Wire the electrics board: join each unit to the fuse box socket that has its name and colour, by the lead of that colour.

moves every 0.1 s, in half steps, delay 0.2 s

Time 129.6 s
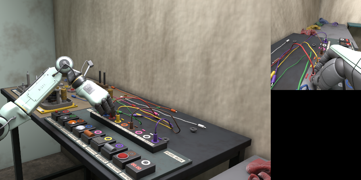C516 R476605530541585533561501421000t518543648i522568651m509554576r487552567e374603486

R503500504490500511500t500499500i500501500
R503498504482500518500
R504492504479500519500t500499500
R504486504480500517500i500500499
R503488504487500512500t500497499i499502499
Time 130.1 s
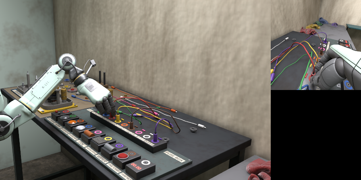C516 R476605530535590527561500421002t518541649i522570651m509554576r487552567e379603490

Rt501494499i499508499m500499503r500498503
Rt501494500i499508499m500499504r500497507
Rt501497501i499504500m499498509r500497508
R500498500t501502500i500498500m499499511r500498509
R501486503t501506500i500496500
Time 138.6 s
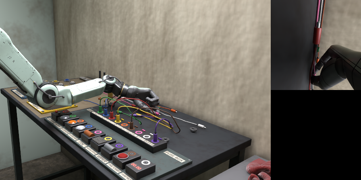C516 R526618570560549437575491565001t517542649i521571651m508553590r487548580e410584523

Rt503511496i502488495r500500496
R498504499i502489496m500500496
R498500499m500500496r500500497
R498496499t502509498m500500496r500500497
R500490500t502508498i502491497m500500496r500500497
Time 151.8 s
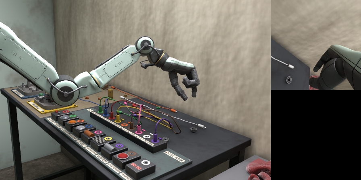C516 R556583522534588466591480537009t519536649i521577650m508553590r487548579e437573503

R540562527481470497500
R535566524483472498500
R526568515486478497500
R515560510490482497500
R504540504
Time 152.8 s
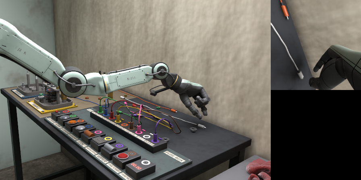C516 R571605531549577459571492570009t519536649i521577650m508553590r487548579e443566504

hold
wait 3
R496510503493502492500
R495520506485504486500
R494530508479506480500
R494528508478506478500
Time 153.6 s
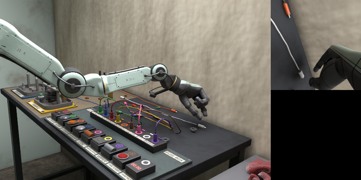C516 R571607531551574456572492569009t519536649i521577650m508553590r487548579e442567505

R494530508479504478500
R495526506479504480500
R495526506483504485500
R497530505491502491500
R499522502
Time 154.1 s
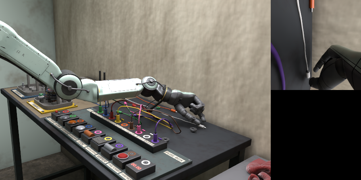C516 R570614533560553441574492567009t519536649i521577650m508553590r487548579e437571510

R500508500498500499500
hold
hold
Rt500501500i500499500
R501506498t500504500i500496500
R499510497t500505500i501494500
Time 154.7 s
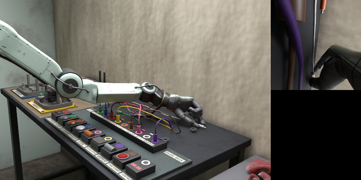C516 R570617533561550439574491567009t519536649i521577650m508553590r487548579e437570511

R498508499t501505500i501494500
Rt502505500i501494500
Rt502505500i501494500
Rt502506500i501493500
Rt502504499i501495498
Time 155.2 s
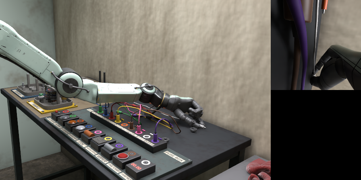C516 R570618533562550439574491567002t517541649i521571651m508552590r487548579e437569511

Rt502507497i501492496m500500497r500500498
Rt503511496i502488495m500499496r500500496
hold
Rm500500496r500500496
R499504497t502509497m500500496r500500497
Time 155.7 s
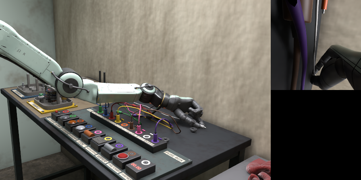C516 R570618533562550439574491567000t518543648i521569650m508552587r487548577e437569511

R499500497m500500496r500500497
R498494499m500500496r500501497
R500488500t502508498i501491497m500500496r500501497
R500482500t502506499i501494499m500500496r500501497
R500476500t502505499i501496499m500501498r500502498
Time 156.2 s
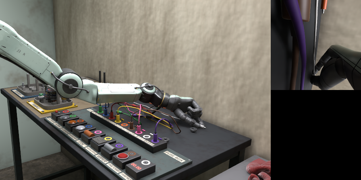C516 R570618533561550439574491567000t518542648i522568650m508552581r487549572e437570511

R500470500m500501500r500501500
R500480500i501495498m500501502r500500502
R500494500t501505499m500500502
hold
hold
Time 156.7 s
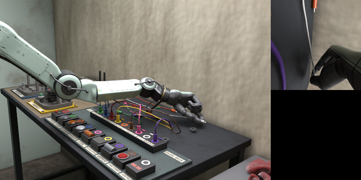C516 R570612533561550439574491567000t519542649i522569651m508553579r487550570e436571511

R510476494508500506500
R520454488515500514500
R525442486521500517500t501507498i501494498
R524444488521500520500t501508498i501493498m500500499r500500499
R525440486521500520500t501507498i501494498
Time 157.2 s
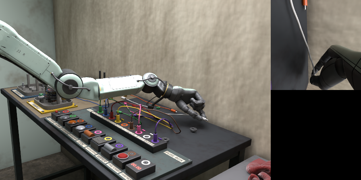C516 R572607532559556442574491567000t518542649i522569650m508553580r487550571e438569509

R522442479522502518500t501507498i501493498r500501499
R503448454524510510500t501508498i501492498m500501498r500501499
R482454424525520504500t501507498i501493498r500501499
R471462407527526500500t501506498i501494498m500500499
R469466402528528498500t501507498i501493498
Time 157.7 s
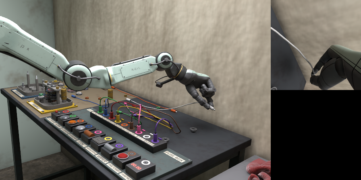C516 R576593526547575454577489562000t518542649i522569650m508553579r487551570e447562504

R469474402527528500500t501508498i501492498r500500499
R469480402527528500500t501509497i501491497m500500499
R465478400527528500500t501510497i501490497r500500499
R463472401527528500500t502511497
R461454413527528500500m500501499r500501499
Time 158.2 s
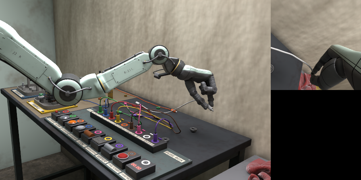C516 R568584500538586466590475537000t518542648i522568651m508553577r487551569e441572492

R460436433527528500500
R460418460527528500500
R458408481526528502500
R447412494526528502500
R434424503527528500500
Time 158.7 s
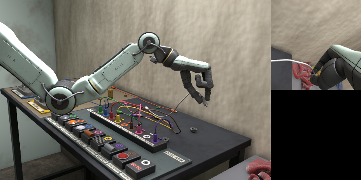C516 R557570481532593481595469506000t518543648i522568651m508554576r487552568e439574483

R420446507527528500500
R411468509527528500500
R403494510526528502500
R402516509528528503500
R411540507528528503500
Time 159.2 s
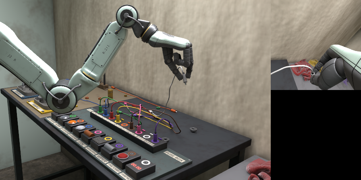C516 R538552482530595498592470475000t518543648i522568651m508554576r487552568e439575484

R427562503528528503500
R444582501527528500500
R456596498527528500500
R466600496529526501500t501508498i501491497
R473600495529526501500t501505499i500494498
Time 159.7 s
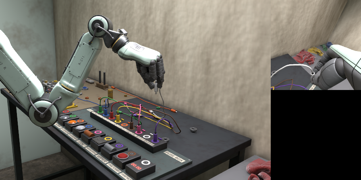C516 R516565484532593515582480446000t518543648i522568651m508554576r487552568e421589484

R482602495527526500500t501504499i500495498m500499502r500499502
R487600498524524501500i501496499m500499503r500498503
R496586500518518500500t501506498m500499503
R501566503512512499500t501507498i501494498
R503536504t501505499i501494498
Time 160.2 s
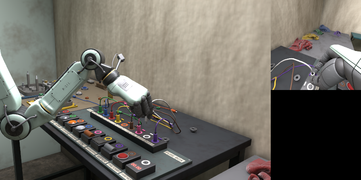C516 R509592484538587531566498425000t518542649i522568650m508554578r487551569e398599482

R502512501502502501500i501495498
R500500500500502500500
Rm500500501r500500501
R498500499
Ri500495499
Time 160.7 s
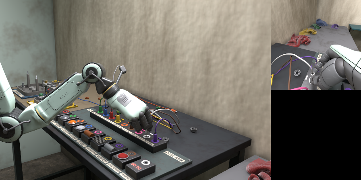C516 R510601485540585533561502421000t518542649i522569650m508553579r487550570e393600482

Rt501506498i500494498
R499504497507500499500t501507498i501493498m500500499r500500499
R497508496513500497500t501508498i501492498m500500498r500501498
R499510497508500497500
R501508498m500500498
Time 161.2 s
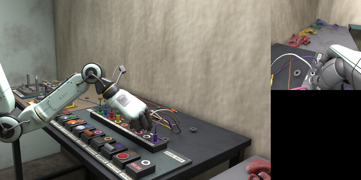C516 R510602485540585535561504421000t518542649i522569650m508553580r487550571e393601482

R500506500
R496506498
R496506503t500509497i501491497m500500499r500500499
R497506505500500500500t501511497i502490497r500500498
R502508505t500512496i502488496m500501499
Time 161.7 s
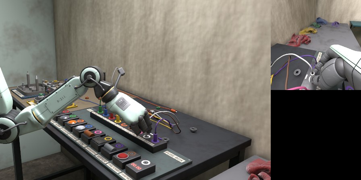C516 R509603484542583538561506421000t519542649i522568651m508553578r487551569e391601481

R504508502t501514495i502487495r500501499
R504508497t501515495i502485495
R500510496t501516495m500500499
R496510498i503485495
R495512502
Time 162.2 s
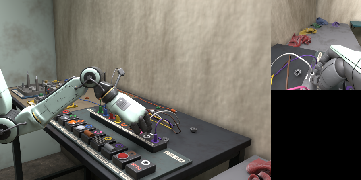C516 R510604485542582538561505421000t519543648i522568650m508554576r487552567e390601481

R496514503
R501516503
hold
R501514503
hold
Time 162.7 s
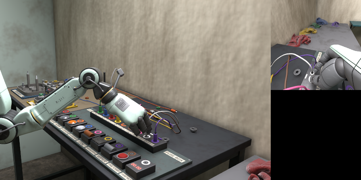C516 R509604484542582538561505421000t519544648i523568651m508554576r487552568e390601481

hold
R499506502495500506500t500511497i501488496
R502502501487500512500t500504499i500496499
R504500504480498517500t501500500i500501500
R505496507473498522500t501500500
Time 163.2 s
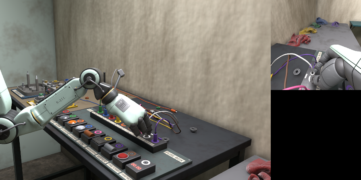C516 R510604484541583537561505421000t519543648i523568651m508554576r487552568e390601481

R505490507471500526500t500499500i500501500
R505484507472500524500t500499500
R504488506481500515500t500497500i500503500
Rt500495500i499506500m500499504r500498503
R498498499i499505499m500498508r500497507
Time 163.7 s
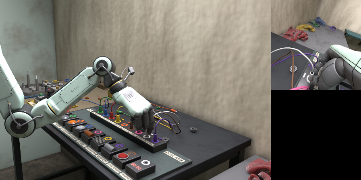C516 R510603485523596516561498421001t519542649i523570651m508554576r487552568e404597486

Rm500498509r500497508
Ri499501500m499500507r500499507
Rt501500500m499500506r500500505
R504494504t501504500i500497500m500501505r500500504
R510480512t500505500i500494500m500500503
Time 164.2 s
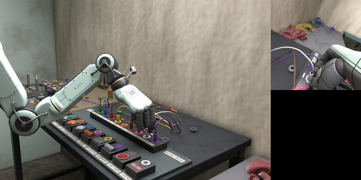C516 R510602485521597513561497421007t519537649i522575650m508552585r487549576e405596487

R510478512t500505500i500494500
Rt500504500i500494500
Rt500504500i501494500
R500502500t500504500i501493500
R498504499t500504500
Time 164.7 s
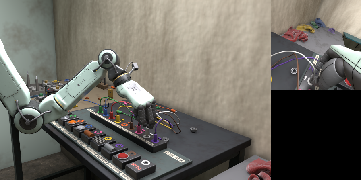C516 R512599487521597513561497421000t519543649i521569651m508552590r487549580e408595488

R495510497t500503499i501495498
R494518495t501510497i502489496m500500497r500500498
R494526495t501515495i503483494m500500496r500500496
R495530497t502517494i503482494
R496534498m500500496r500500496
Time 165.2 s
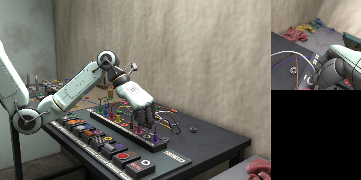C516 R511600486522597513561497421000t520544649i522565650m508552589r487549579e407595487

R500530500t502517494m500500496r500500497
Rm500500496r500500497
Rm500500496r500501497
hold
Rm500500496r500501497
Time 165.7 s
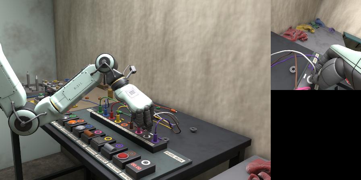C516 R511602486523596513561496421000t520545649i524564651m508552582r487549573e405596487

R497524501t501514495i501485494m500500499r500500499
R500516500t500505498i500496498m500500504r500499503
R500508500t500494500i498511500m500500507r500499507
R498502499t500491500i498514500m500501509r500499507
R491486496t499490500i497513499m500500507r500500506
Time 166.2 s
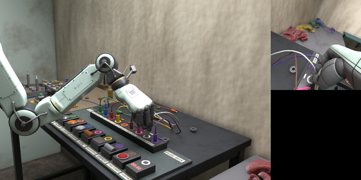C516 R511602486523597513561497421000t520545648i523564651m508552580r487549571e406596487

R479462487500498500500i498506499m500500503
R473446482497490501500t500498501i499501500m500500502
R473436482492480503500i500499500
R482434495487472504500t500501500i500499500
R498440513484468505500
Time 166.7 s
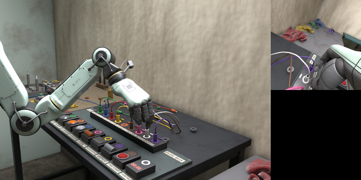C516 R507595483521597513564497423012t519534648i520578650m508553589r487549580e406596486

R512454533485466504500
R522472554487466504500
R529486566485468504500
R532492570486468502500
R532496570486466502500
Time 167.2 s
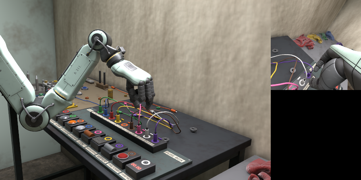C516 R507581489514599505584490446010t519536648i521577650m508553590r487549580e415592488

R530498569485466499500
R529500571485468499500
R531498572485468499500
R531500572485468499500
R529502571486468497500
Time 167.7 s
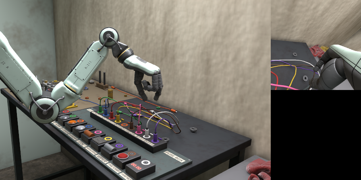C516 R516580508513599493596486477010t519535648i521577650m508553590r487549580e420588496

R529500571486468497500
R530500573486466497500
R530502573486466497500
R529502571485468495500
R529502571485468495500
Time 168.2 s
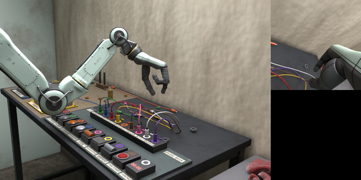C516 R524579527517597483598484510010t519535648i521577650m508553590r487549580e424583504

R530502573485468495500
R530506573484468492500
R528514573484468492500
R528522573486468493500
R528528568487468491500
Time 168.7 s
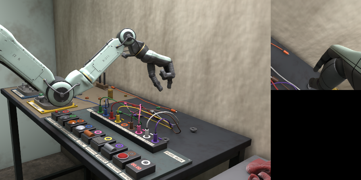C516 R534580547528592474589484542010t519535648i521577650m508553590r487549580e428577512

R526538564485468490500
R525548562485468490500
R520558557485468490500
R520562550484470487500
R516564539488474489500
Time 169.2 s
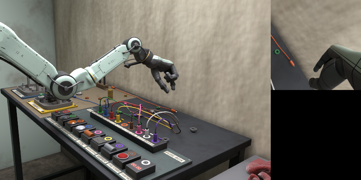C516 R542589566543585470571488569010t519535648i521577650m508553590r487549580e430573518

R510566530491478491500
R505552516495486493500
R502528505
hold
hold
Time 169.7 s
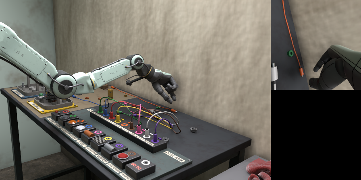C516 R546605576556578471554492584010t519535648i521577650m508553590r487549580e429573519

hold
R501510503496500491500
R501520507489500481500
R498530513485500477500
R500532513483502471500
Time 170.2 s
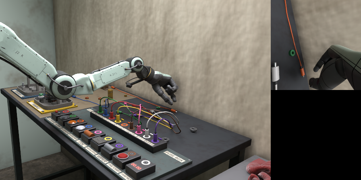C516 R547606576559575471553491584010t519535648i521577650m508553590r487549580e428574519

R500532513483502471500
R499530511484500474500
R498532508488498483500
R499532506496500491500
R501518503
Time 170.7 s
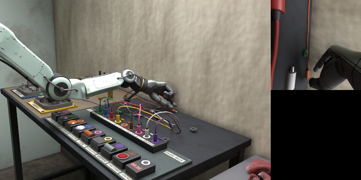C516 R547613579574554460552491585010t519535648i521577650m508553590r487549580e423576522

hold
hold
hold
hold
R500504500t500501500i500499500
R500510500t500504500i500496500
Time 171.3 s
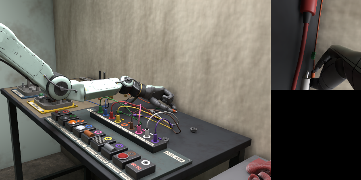C516 R547618580576550459552491585010t519536648i521577650m508553590r487549580e423576523

hold
Rt503504500i501495500
Rt503505500i501495500
Ri501495500
Rt503505500i501494500
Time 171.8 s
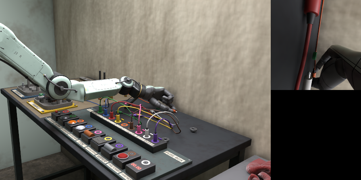C516 R547618580576550459552491585006t517538648i521573650m508553590r487549580e423576523

Rt502501500i500498499
Rt503504499i501495498m500500499r500500499
Rt503508498i502491497m500499496r500500496
Rt503511497i502490497
R498504499t503510497m500500496r500500496
